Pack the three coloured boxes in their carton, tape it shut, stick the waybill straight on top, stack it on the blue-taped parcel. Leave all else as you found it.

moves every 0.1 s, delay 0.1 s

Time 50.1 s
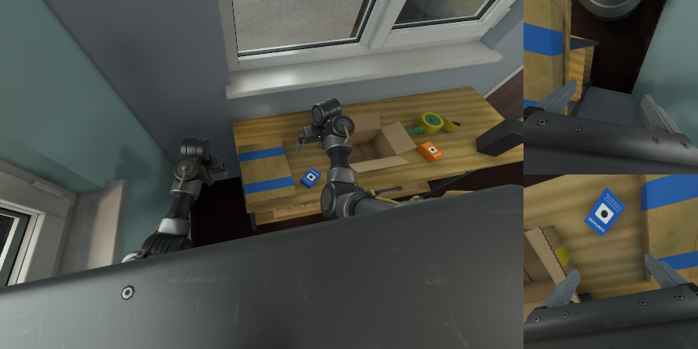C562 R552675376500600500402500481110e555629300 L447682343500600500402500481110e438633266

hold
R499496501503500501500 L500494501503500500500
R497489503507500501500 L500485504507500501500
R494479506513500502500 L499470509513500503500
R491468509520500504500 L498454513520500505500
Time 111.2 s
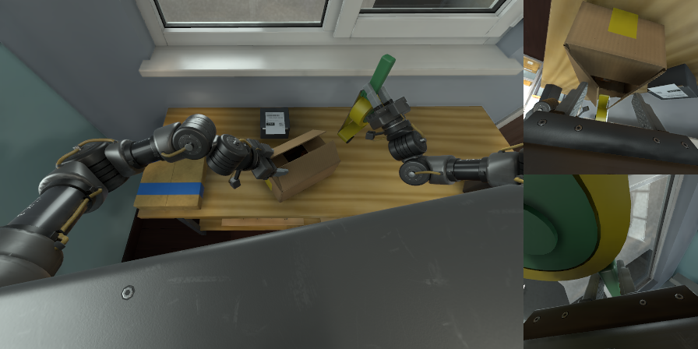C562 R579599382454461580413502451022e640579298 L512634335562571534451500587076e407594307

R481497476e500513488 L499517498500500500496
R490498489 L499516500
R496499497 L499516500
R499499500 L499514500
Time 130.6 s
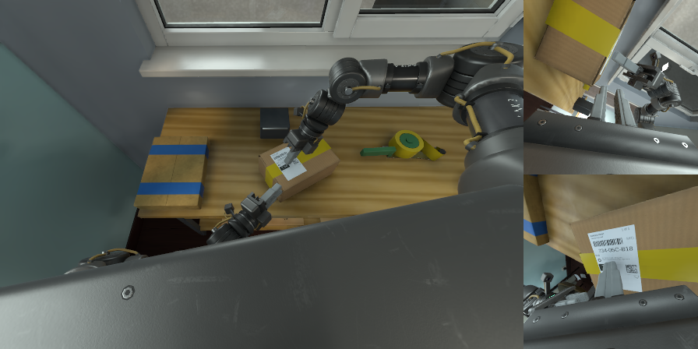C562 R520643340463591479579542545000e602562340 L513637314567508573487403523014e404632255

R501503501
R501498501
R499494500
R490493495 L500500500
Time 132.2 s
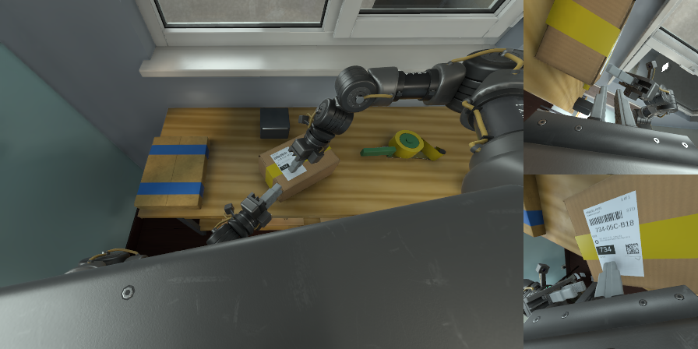C562 R524643332463591480579542545000e607563337 L512636314567508573487403523014e403632255

hold
hold
hold
hold
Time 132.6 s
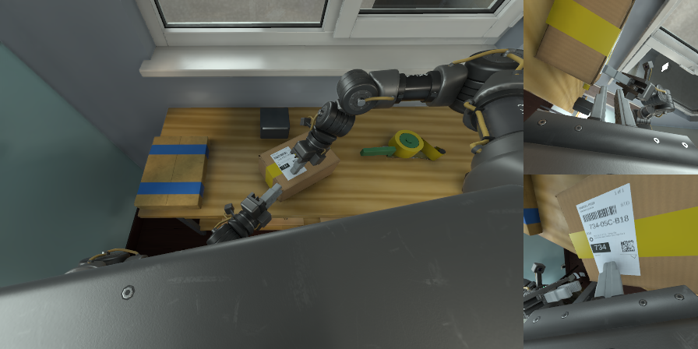C561 R525644332463591479579542545000e608562337 L513636314567508573487403523014e404632255

hold
hold
L499501502
hold
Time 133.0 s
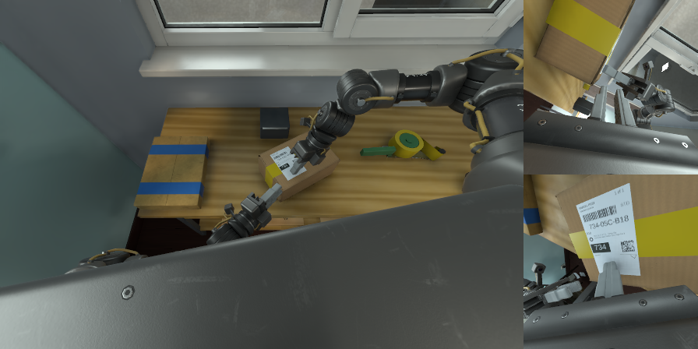C561 R525644332463591479579542545000e608562337 L512636314567508573487403523014e404632255

hold
hold
R498495501 L492500503499501501540
R498485501500501500500 L482501505498502502540
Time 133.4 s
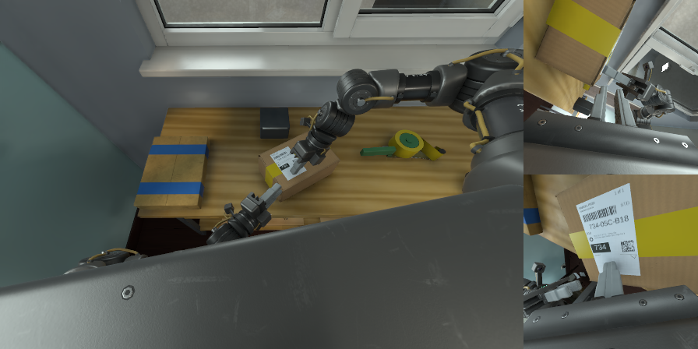C562 R525643331463591479579542545000e608562337 L512637315568508573487403523014e404632255

R501473501499506500500 L466502508496504504540e460477514
R505468500498513499540 L454503509495507509540e443462523
R511478499496526498540 L448502513500512519540
R516491499493538498540 L449502519507517528528
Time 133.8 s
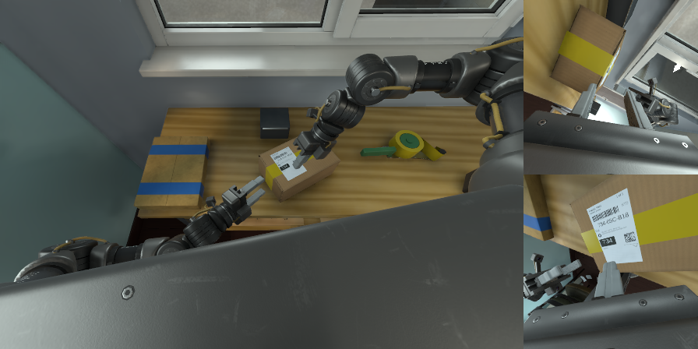C562 R526633331461590483584543533002e611557336 L497638318572519567499404528056e388623260

R519499500492543499540 L455502527512522533500
R520501500491544501540 L462502533515525534500
R520501500491544503538 L473501540516527532500
R520501499490545505500e529501472 L482499546516529530500e502438553
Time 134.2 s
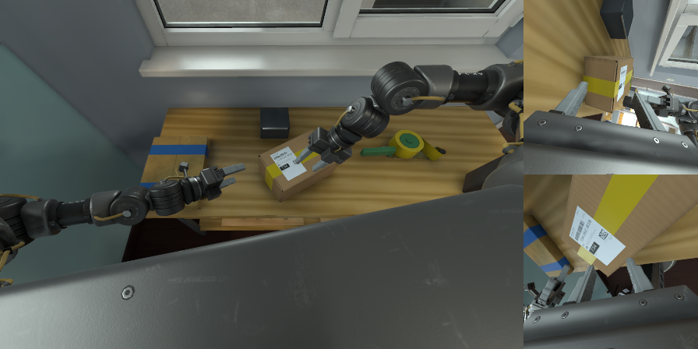C562 R534632331455590498586542472059e623558327 L479638330576543550548412502076e368596276

R519503499489543506500 L493498549516531527500e518442557
R517507500489542508500 L502497550516533525500
R511517502491535507500 L511496548515534523500
R504525503493525506500 L519496544514535521500
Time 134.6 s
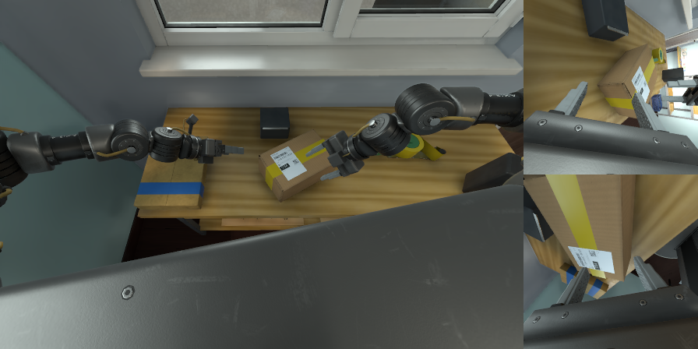C562 R541634331451586514548540422076e634559315 L477637350573562528567440456076e374572299

R499526503496514504500 L529496539513537519500
R498522503 L538498531510537517500
R499513502 L548498518503531514500
L555499506496523512500
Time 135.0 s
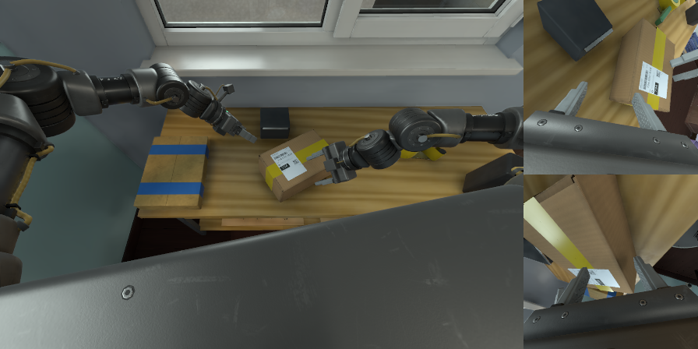C562 R541644332450585519531538413076e636565311 L490636365563578502544466417076e402556319

L559499496493515510500
L557500490493508508500
L549509488495504505500
L537518489
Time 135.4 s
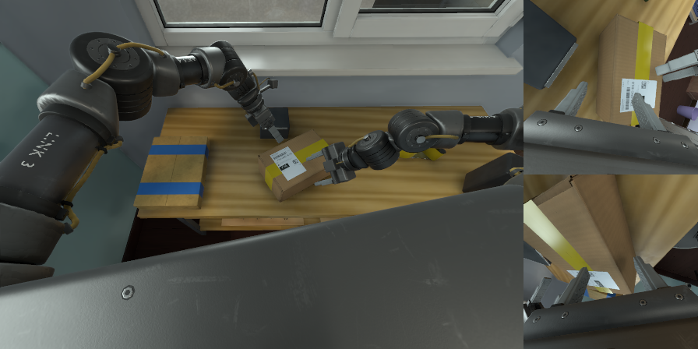C562 R541645332450584519532538413076e635566312 L514636363551584483532463413076e440552325

L521522492
L508519496
L501512499
hold
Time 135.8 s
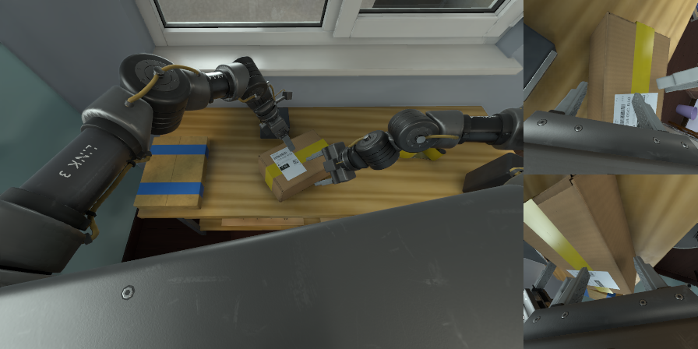C562 R541644332450585519532538413076e635566311 L522644360550585481532462413076e453558322

hold
hold
hold
hold
L499499499
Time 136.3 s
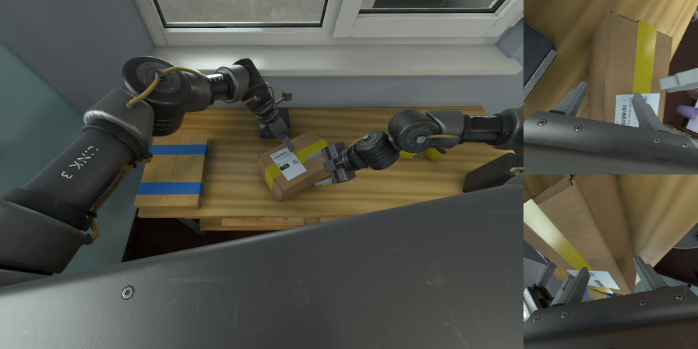C562 R541644332450585519532538413076e635566312 L522645361550585482532462413076e453559322

hold
L500499499
hold
hold
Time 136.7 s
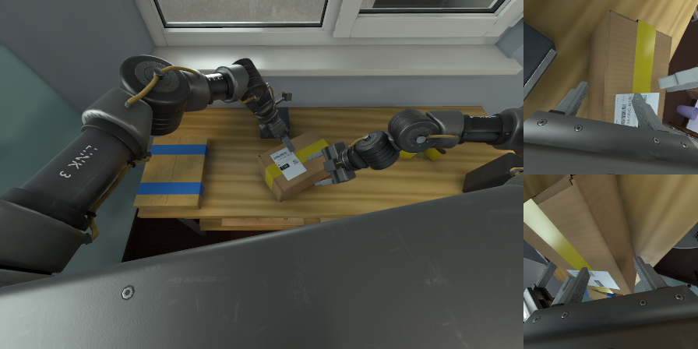C562 R541644332450585519532538413076e635566312 L522645360550585482532462413076e453559323

R497502504 L502502495
R494504509 L505504491
R493504511 L506504489
R494502511 L506502489
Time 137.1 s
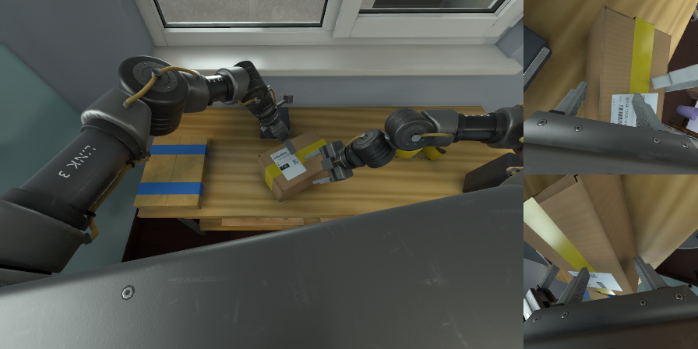C562 R540646335450585519532538413076e634567313 L523646358550585482532462413076e452559323

R495500510 L505501490
R495500508 L504500492
L503500493
R497499505
